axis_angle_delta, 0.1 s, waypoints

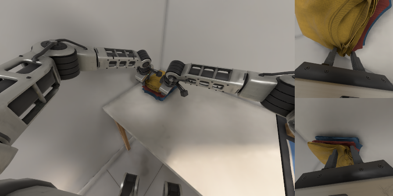R 570 -17 70, 49 8 -87, -79 46 -40, 40. L 645 113 68, 47 3 -88, -79 46 -40, 44. Base. Camera 120 14 438, 70 12 -70, 17 -99 0

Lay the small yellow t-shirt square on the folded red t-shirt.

right position: -0.3 0.1 0.0; rotation: 0.46 0.89 0.00 2.5; gripper: 4.6
left position: -0.3 0.2 0.1; rotation: 0.58 0.82 0.00 2.1; gripper: 4.6
base: 0.0 0.0 0.0
